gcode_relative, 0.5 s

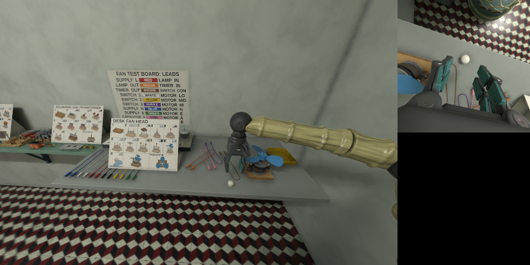R 636 -164 118, 0 0 -100, 4 100 0, 56. Base. Camera 142 0 556, 89 1 -46, 1 -100 0

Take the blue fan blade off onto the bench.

G91 G1 X39.1 Y-78.8 Z63.1
